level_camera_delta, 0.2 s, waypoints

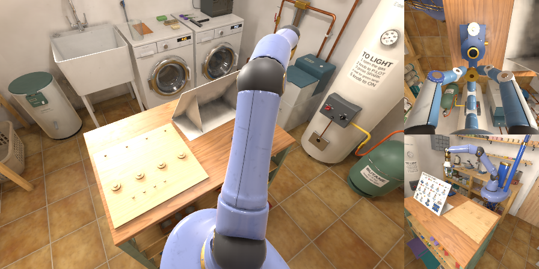R 261 514 629, -1 100 -1, -2 1 100, 22, tips 0 -19 147, 17 9 147, -16 9 146. Base. Head -29 49. Camera 755, 0 75 66, 100 0 0

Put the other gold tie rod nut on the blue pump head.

R519497514501500500485t500508497i490494495m508496497 B500500500
